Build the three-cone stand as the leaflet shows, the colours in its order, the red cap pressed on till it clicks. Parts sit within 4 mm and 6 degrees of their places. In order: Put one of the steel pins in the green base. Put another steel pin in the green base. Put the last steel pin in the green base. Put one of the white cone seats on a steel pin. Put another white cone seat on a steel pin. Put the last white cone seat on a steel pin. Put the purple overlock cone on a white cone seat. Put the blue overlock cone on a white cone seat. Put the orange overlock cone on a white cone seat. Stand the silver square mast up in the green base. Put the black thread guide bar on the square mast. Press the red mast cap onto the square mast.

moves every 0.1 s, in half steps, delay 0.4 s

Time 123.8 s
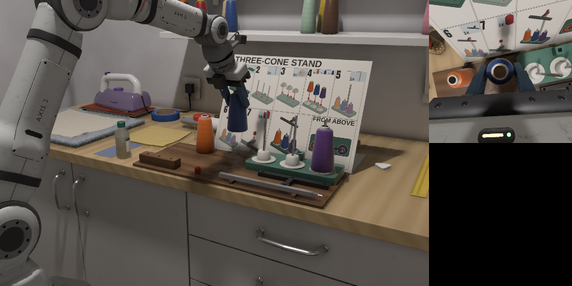C518 R515564534531588536576499436044e437497443

R572458440500512500500
R580482436500514498500
R580498436500514498500
R574506440500514500500
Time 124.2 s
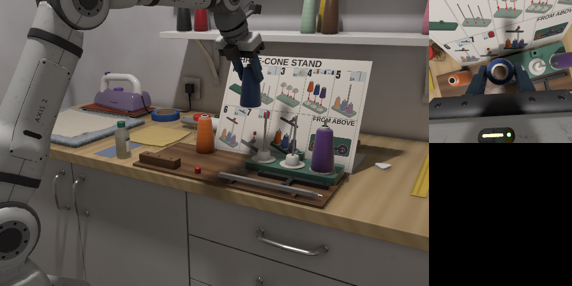C518 R524546526533588535573500431044e438496440

R564508446500512500500
R546510462500508498500
R526512478500506498500
R510510492
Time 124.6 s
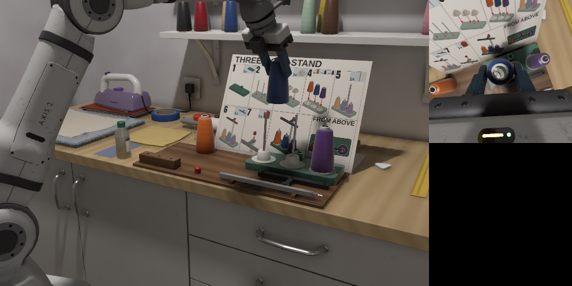C518 R539542515536588532567499425044e445498438

hold
R500500498
hold
R500500500
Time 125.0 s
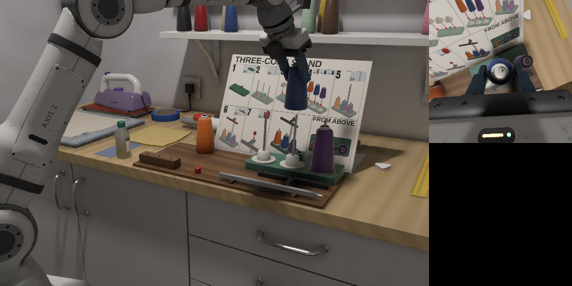C518 R549545506539587529561499421044e449499436

R496514500
R494530500
R494550500
R496566500500500502500
R498576500
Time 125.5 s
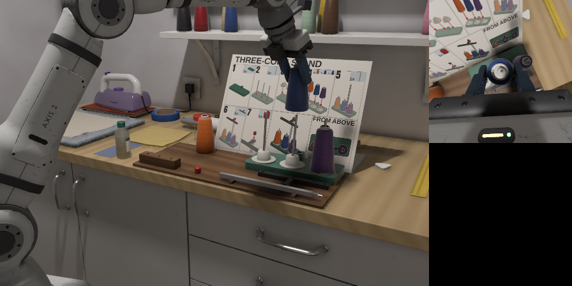C518 R549546506539587529561499421044e449500436

R500576500
R500572498
R500566500
R498552500
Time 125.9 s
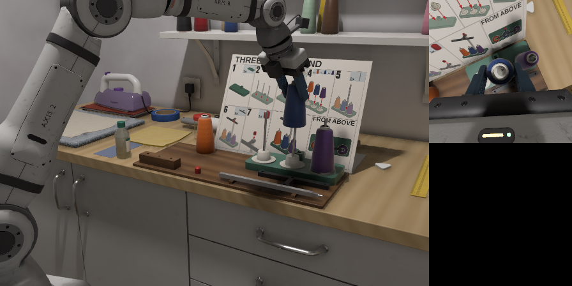C518 R548558506538588529561500421044e449499436

R496540500
R496530498
R498528498
R498522500
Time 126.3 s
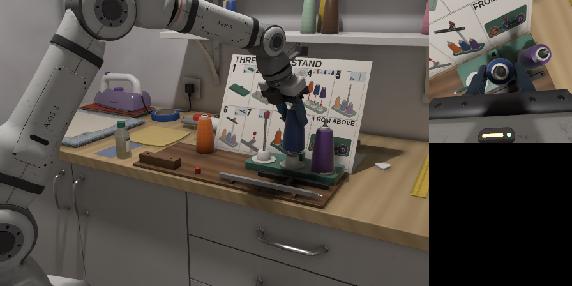C518 R548572506538588529561500421044e450500437

R498518500
hold
hold
hold
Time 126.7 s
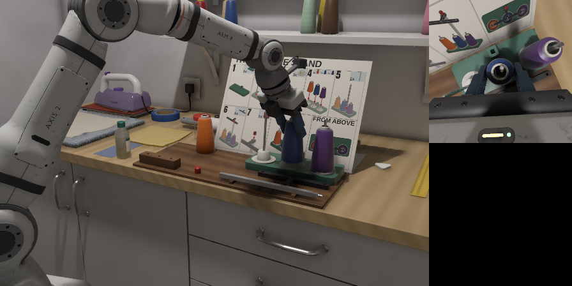C518 R547579506538588529561500421044e451501438

R500500500500500500513
hold
hold
hold
hold
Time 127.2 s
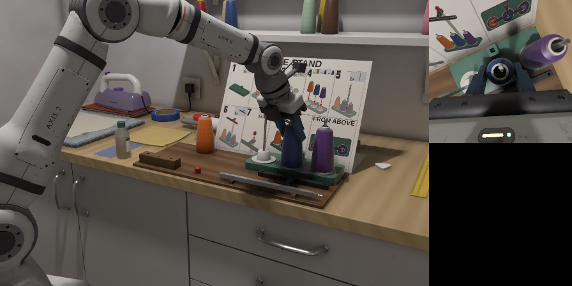C518 R547581506538588529561500421044e451501438

hold
R496492496
R490478492
R478462486500500500506
R464448478500498500500
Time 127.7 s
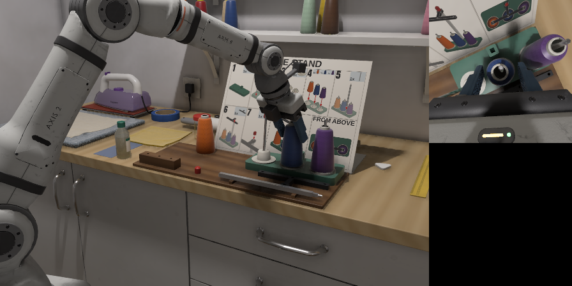C518 R547581506538588529561500421057e451501438

R444452480500496500500
R420470490500492500500
R406492514500486500500
R406500542500484500500
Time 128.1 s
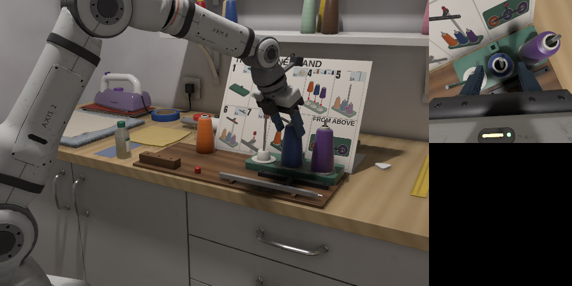C518 R545577504538588529561500421057e449499436

R412502562500484500500
R416502572500484502500
R418502576500482502500
R420502576500482502500
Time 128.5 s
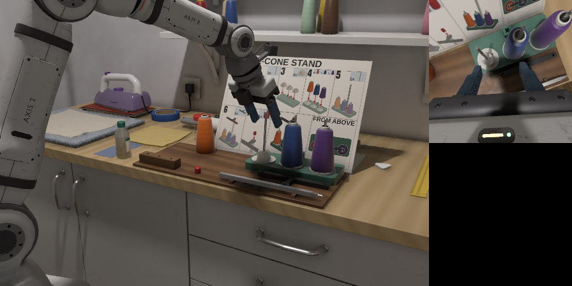C518 R527570504536587532567500426063e437492430

R422504578500482500500
R422502578502484500500
R426502574502484500500
R432500568500484500500
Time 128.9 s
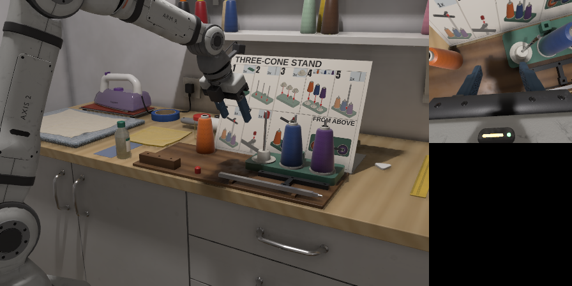C518 R510571519532588536575500434063e431491432

R444500554500488502500
R460500540502492502500
R478500522502494500500
hold
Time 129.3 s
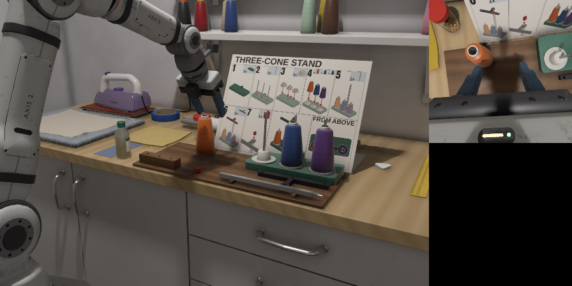C518 R494571535528587540583499444063e428492437

R498500502
hold
hold
R504510504
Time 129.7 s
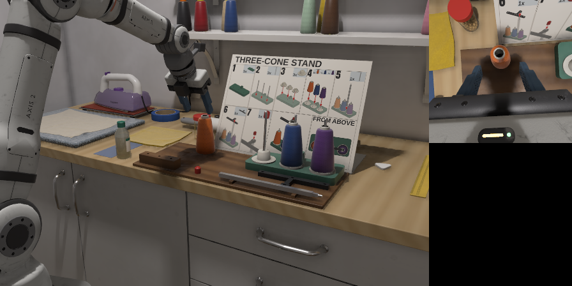C518 R486571542525587542586500449063e426493441

R508524510
R512538518
R512546522
R514546524
R512542522
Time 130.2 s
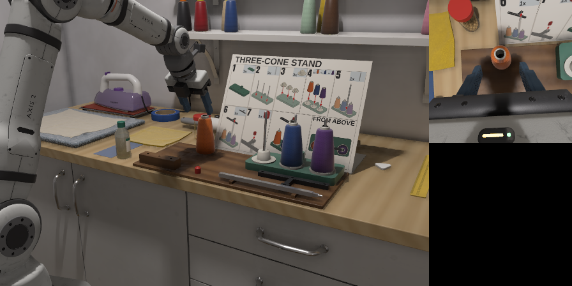C518 R487573543525587542586500449063e427493441

R510534518
R508526512500500500500
R504514506
R502504502
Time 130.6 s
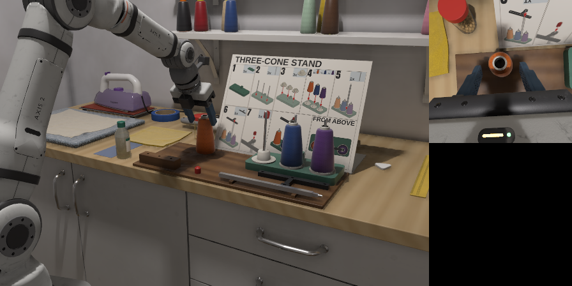C518 R489581547525587542586500449063e430496447

hold
R500500498500500500460
R500500500500500500460
R500500500500500500460
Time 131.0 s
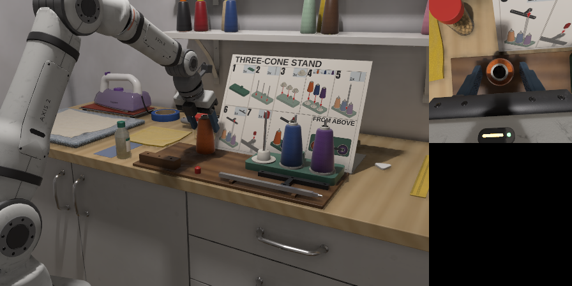C518 R491587550525588542586500449063e432499451

R500500500500500500460
R500500498500500500460
R500500498500500500490
R500490498500500500490
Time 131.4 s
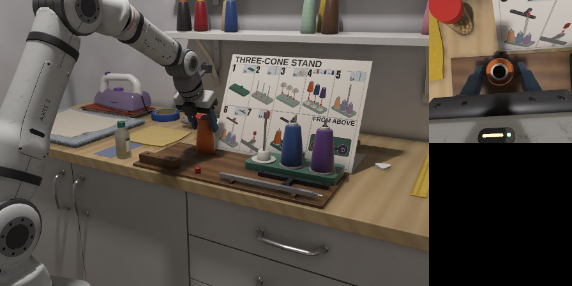C518 R491587550525587542586500449052e432499451

R502476498500502500490
R512456490500504500500
R528440476500506500500
R544428464500508500500
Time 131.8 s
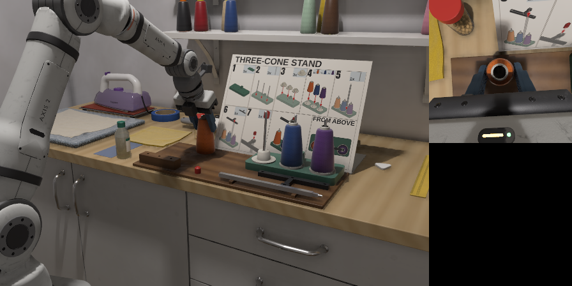C518 R491587550525587542586500449044e432499451

R552424454500512500500
R558422450500514500500
R560424448500514500500
R560424450500514500500
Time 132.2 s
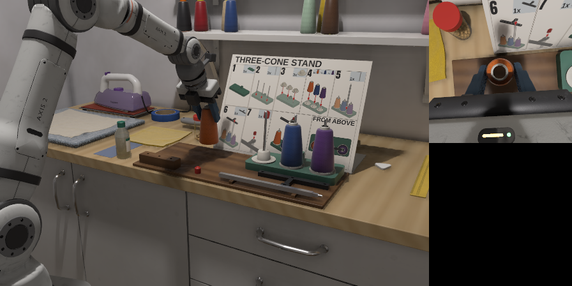C518 R495577547526588541584500446044e432497448

R562426448500514500500
R564430446498514498500
R568436442498516498500
R568450442500516500500
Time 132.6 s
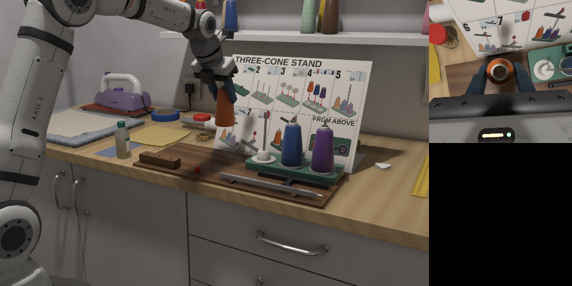C518 R507561536529588538579501438044e433495442

R566468444500516500500
R556488452500512500500
R538502468500508500500
R520506484500506500500
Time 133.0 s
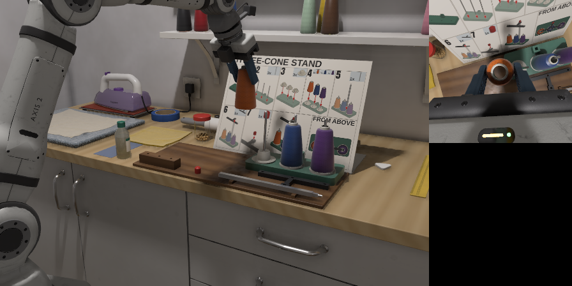C518 R519548526533588535572500431044e435494438

R508504494
hold
hold
R498514502
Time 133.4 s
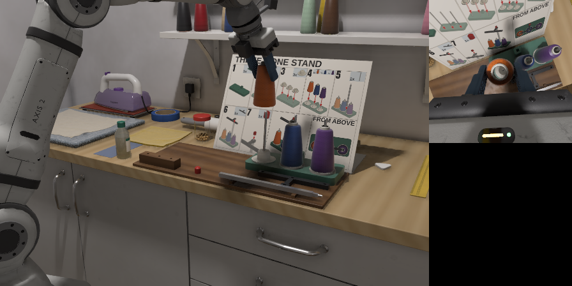C518 R531545516536588532566500425044e439495436

R496532504
R496552504
R496566500
R498574500
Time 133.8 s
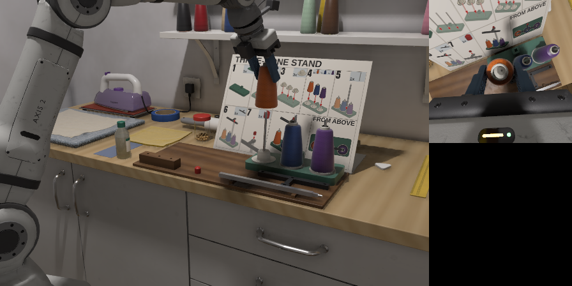C518 R532545516536588531565500424044e440495436

R500576500
R500574500
R500568498
R498552498
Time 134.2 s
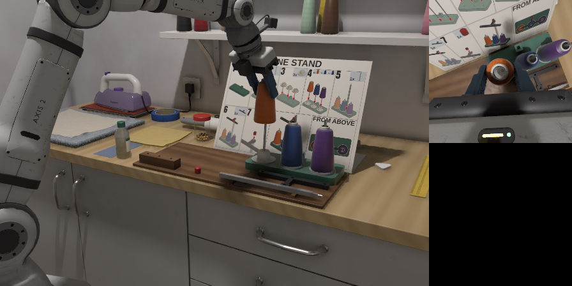C518 R531557516536588531565500424044e440495436

R498538500
R498530500
R498528500
R498524500
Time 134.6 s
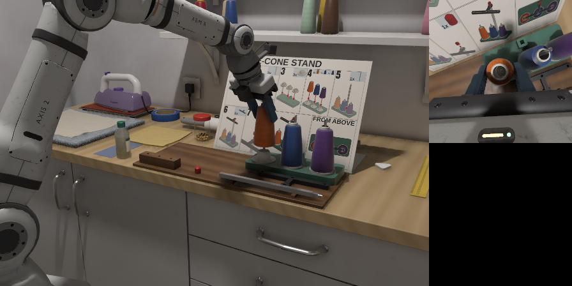C518 R531573516536588531565500424044e441496438

R498516502
R498508500
hold
hold
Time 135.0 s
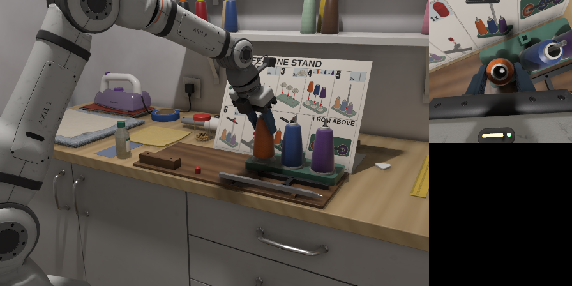C518 R530579516536588531565500424044e443497439

hold
R500502500500500500513
hold
hold
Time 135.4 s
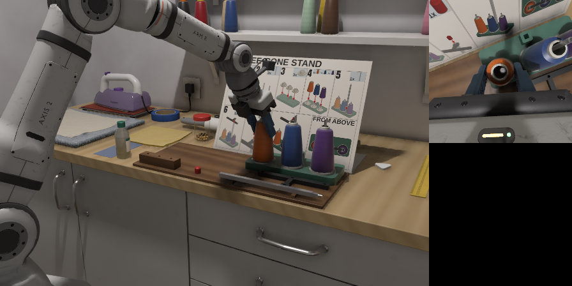C518 R530581516536588531565500424044e443498439

hold
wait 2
R500496498
R494484494
R488468488
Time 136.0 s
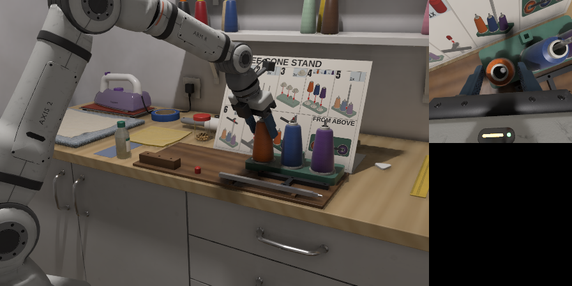C518 R530581516536588531565500424057e443498439

R480450474500504504500
R476442460500510510500
R482448440498520522500
R490462426498528534467
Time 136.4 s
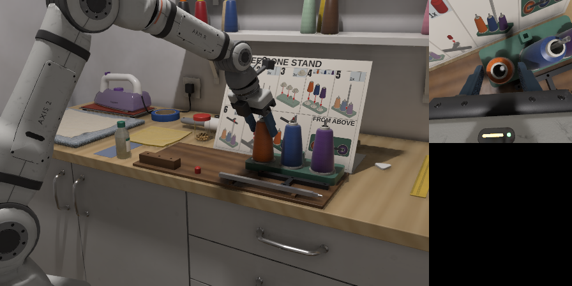C518 R529579516536588531565500424057e442497439

R498480426496534542500
R504496432496536544500
R508512440496536544500
R514524446496536542500
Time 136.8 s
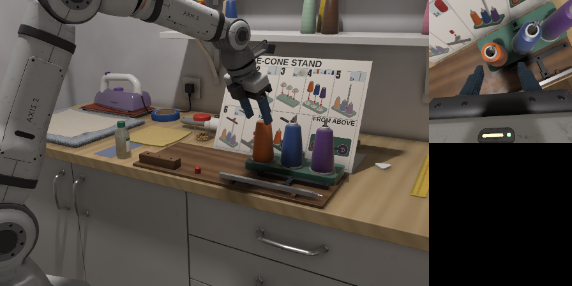C518 R525568506530591527557506418057e437493433

R516532454496536542500
R518538460496536542500
R522542462496536542500
R522544464498536542500
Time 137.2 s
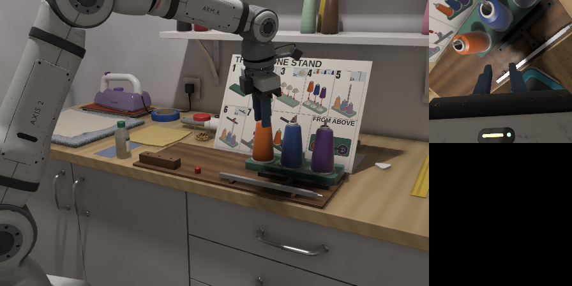C518 R526568492506598521529518406024e443495431

R524546466498536542500
R524548468496534542500
R526548470496534542500
R526548470498536542500
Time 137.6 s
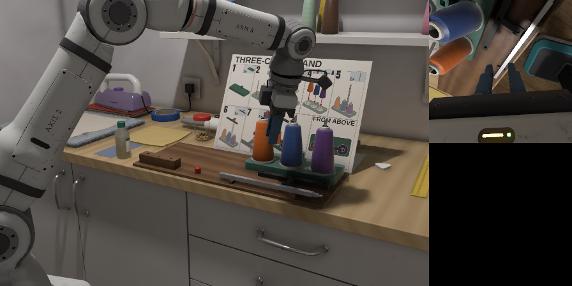C518 R530576483482596520497520402024e456502432

R524544472498534538500
R520538476498528534500
R516528484498520524500
R510520488498514516500
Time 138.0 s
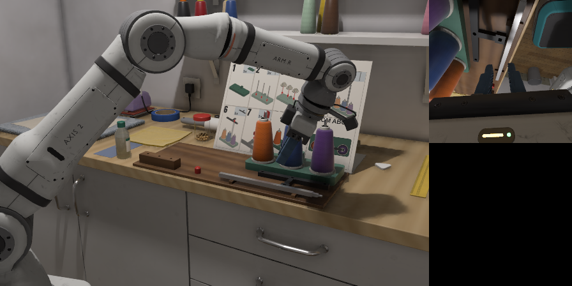C518 R535585477462589524471513405024e471513431

R504508494500508508500
hold
hold
R500500500
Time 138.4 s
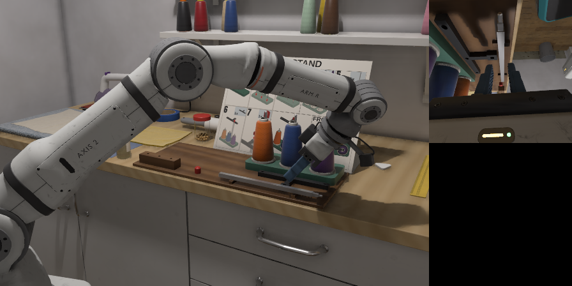C518 R539594472447578533449501414024e483524428

R500502500
R494508504
R488518506
R482526510
R480532512498500500500
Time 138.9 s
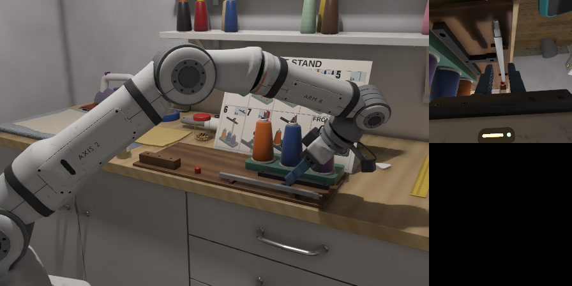C518 R540594472446577535446500416024e484526428

R480528512
R484522510500500500475
hold
hold
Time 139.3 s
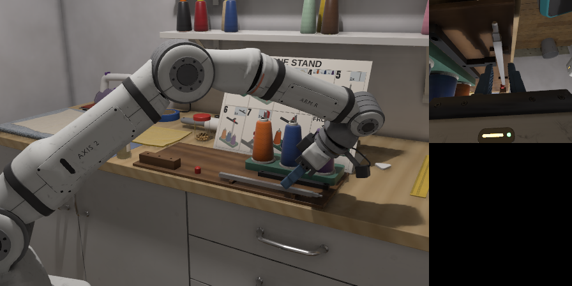C518 R537598473446577534447500415024e483525428

hold
R498516500
hold
R498510500
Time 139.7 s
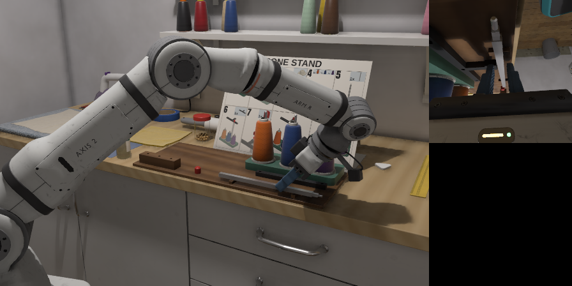C518 R535600475446577535446501416021e482524429

R498496500
R498478502498498498500
R502446510502492488500
R508424518506484476500
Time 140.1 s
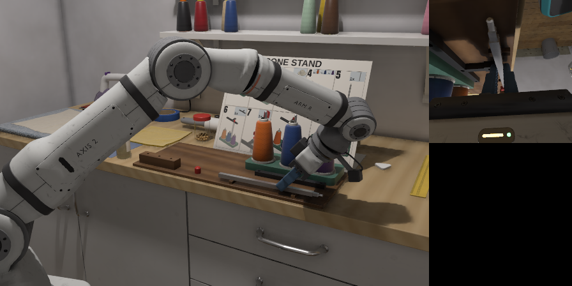C518 R534601475446577535447501415009e482524429

R512418526508476466500
R516420532508470460500
R518420534510468456500
R518422536510468456500
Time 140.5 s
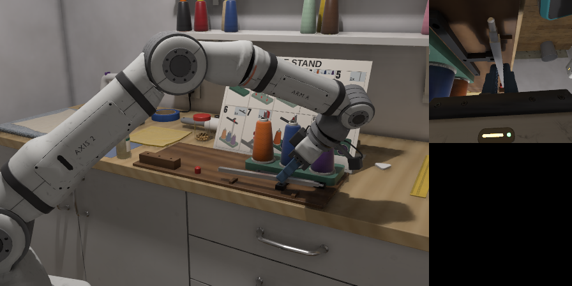C518 R535596476447578533449502414009e480522430

R516422536510468456500
R518422538510468456500
R518420538512468456500
R520420536512468456500
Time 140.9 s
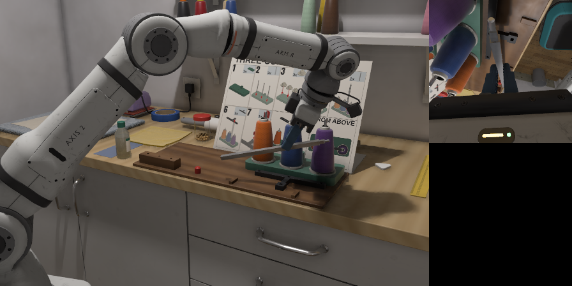C518 R539577483467590529474521406009e472514432

R518420536510468456500
R518422538510470456500
R518424540512470456500
R518426540512468456500
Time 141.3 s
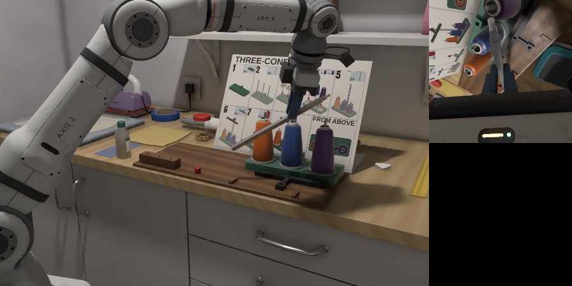C518 R542563490487594530501531405009e465508433

R518428538510468456500
R516432540510468456500
R516438540510468456500
R516442540512468456500
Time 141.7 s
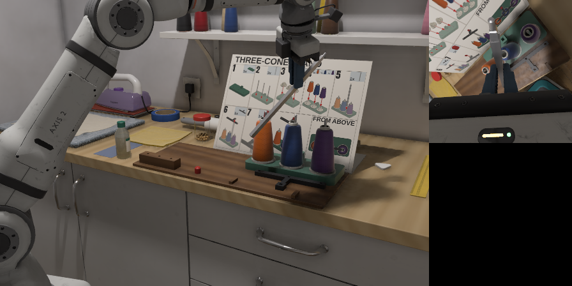C518 R547544499512592538537532413009e458504434

R516452540512468456500
R514466540510470456500
R512500536510474462500
R510540528508478470500
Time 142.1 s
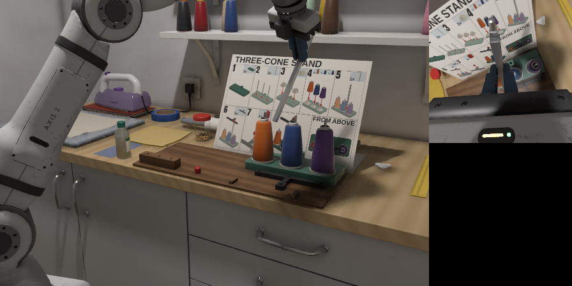C518 R550532507528583548562522425009e454501433

R508570516504488484500
R502582506502496494500
R500586502
R500580498
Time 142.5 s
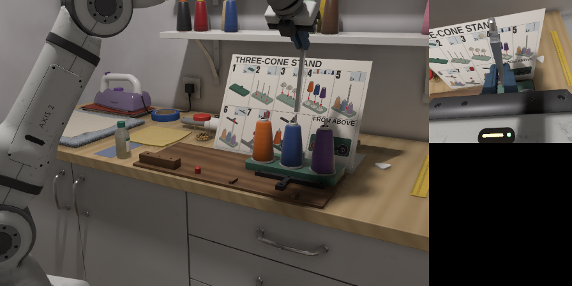C518 R553527516540567562582503444009e450499432

R500560498
R500540500
R500520500
hold
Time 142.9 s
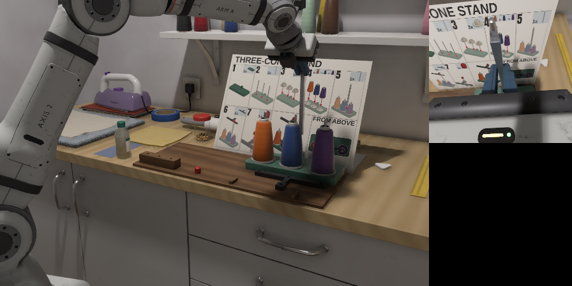C518 R554544517541564565585500447009e449498432

hold
hold
hold
hold
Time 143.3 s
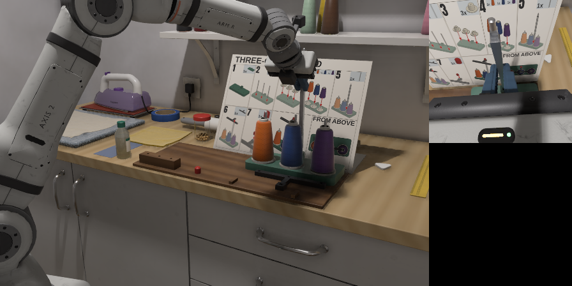C518 R554552517541565564584500447009e450499432

R498500498
R498500496
R498500494500498502500
R498500494
R500502496
R500504498
R500508498
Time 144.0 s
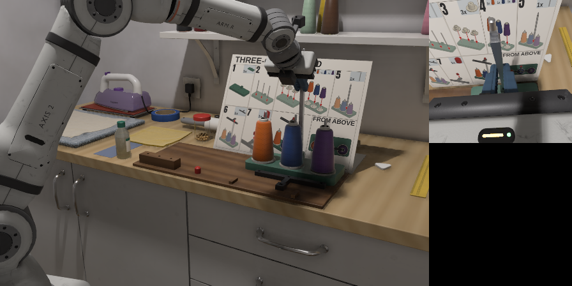C518 R553552516541565564585500447009e450498432

R500510500
R500510500
R500510500
R500510500
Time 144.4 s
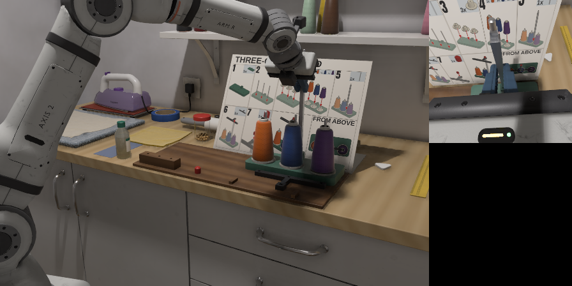C518 R553552516540565565585501447009e450498432

R500512500
R500512500
R500512500
R502510500
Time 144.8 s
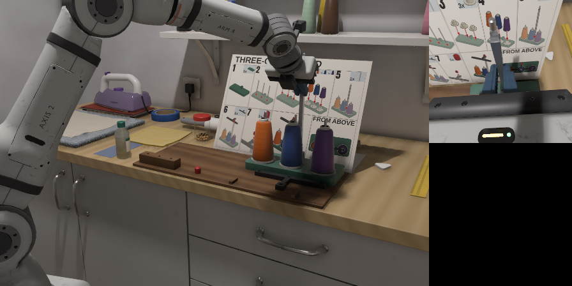C518 R553555516540565565585501447009e450499432

R500510500
R500510500
R500512500
R500512500
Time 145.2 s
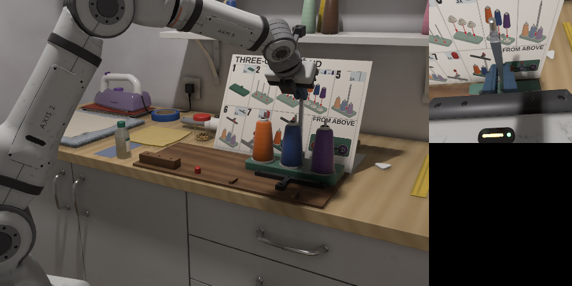C518 R553557516540565565585501447009e451499432

R500512500
R500510500
R500510500
R502512500
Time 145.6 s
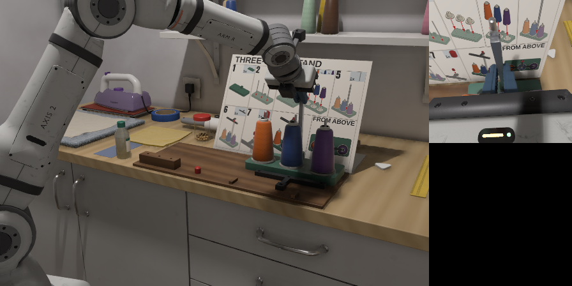C518 R553560516540565565585501447009e451499432

R502510500
R500506500
hold
hold
